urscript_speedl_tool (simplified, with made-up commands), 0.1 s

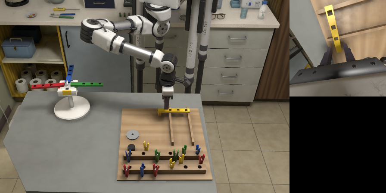R 98 948 1072, 0 100 0, 0 0 -100, 36. Base. Camera 1030, 0 64 76, 100 0 0

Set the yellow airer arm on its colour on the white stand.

speedl(in_tool([-0.009, -0.005, 0.036, 0.00, 0.00, 0.00]), a=5)
rq_move(171)
set_base([0.000, 0.000, 0.00])
